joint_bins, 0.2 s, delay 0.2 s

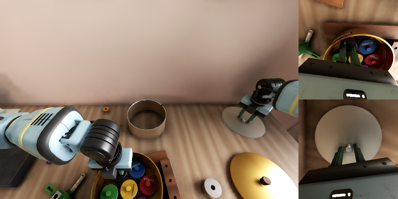R joints 99 49 -97 52 -87 73 -124, 577 -498 22, 0 -1 -100, -79 -61 1, 32. L joints 94 34 -90 133 74 -92 99, 309 105 84, 0 0 -100, 0 -100 0, 14. Torso joints 454. Base. Head 0 44. Camera 167 0 554, 72 0 -69, 0 -100 0

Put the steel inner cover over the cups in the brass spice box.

128 127 128 126 128 129 125 21 124 129 125 125 122 131 125 18 128 128 128 128 128 128
